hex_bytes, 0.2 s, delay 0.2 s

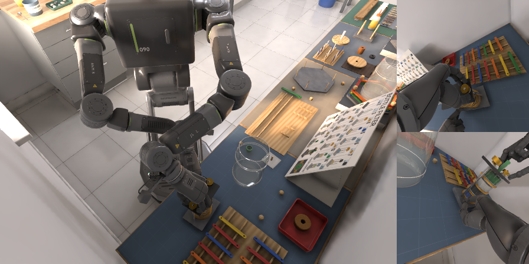R -24 882 428, 5 98 -19, 23 -20 -95, 0, tips 32 78 95, 28 110 122, 6 40 64, -10 37 59, -22 37 54. L -29 725 276, 0 100 -1, -92 0 38, 29, tips 15 -25 124, 24 -69 125, 6 -69 125, -10 -40 66, -22 -39 59. Base. Camera 893, -1 79 61, 100 2 0

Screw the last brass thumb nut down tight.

800800800800800800FFF8008008008008008008008008008008008008008008008008008007FF800819CA98007DF80080081A80080781A800800800800800800800800800800
